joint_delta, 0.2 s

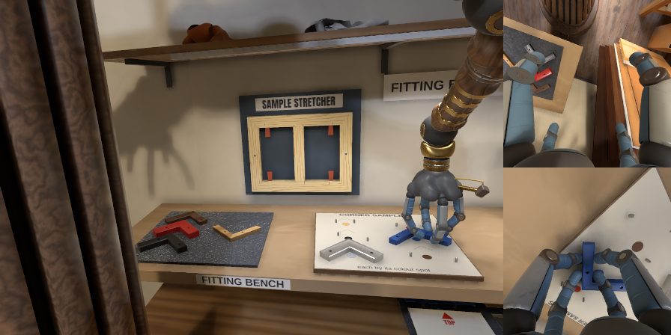R joints 66 65 -118 63 76 -55 -91, 618 -582 34, 0 -1 -100, -16 99 -1, 34, tips 0 -26 179, 29 2 179, 2 27 179, -27 -2 178. L joints 99 61 -104 142 61 -105 23, 384 384 343, 0 0 -100, -95 32 0, 195, tips 0 110 179, 110 0 179, 0 -110 179, -110 0 179. Torso joints 671. Base. Camera -313 -398 465, 92 31 -25, 31 -95 -7

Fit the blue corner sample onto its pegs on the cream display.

R510510501523496491511519t500487499i511498499m499511500r488502500 L501500500501500500500500 B500500500
